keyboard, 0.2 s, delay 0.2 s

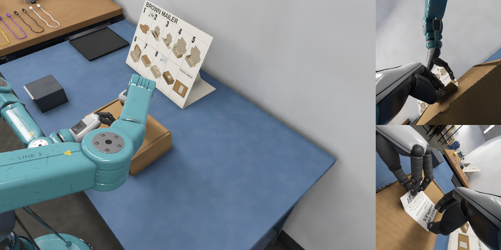R -176 685 685, 15 98 14, -66 -1 75, 37, tips 15 21 124, 21 73 125, 4 73 125. L -243 689 630, 55 64 53, -46 77 -45, 0, tips 16 -39 123, 21 -50 125, 5 -51 124. Base. Camera 1597, 0 73 68, 100 0 0

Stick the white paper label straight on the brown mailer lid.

R> f2
